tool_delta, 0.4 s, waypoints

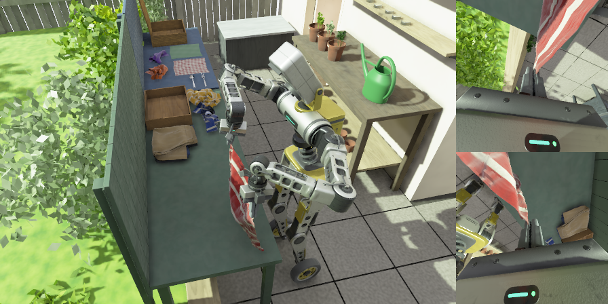R -18 935 1121, -16 97 19, -99 -17 1, 2. L 67 988 761, -10 96 -25, 94 18 31, 2. Base. Camera 2112, -2 66 75, 100 3 0

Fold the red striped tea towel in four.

R511481528502494477498 L458500494494486512498 B500500500
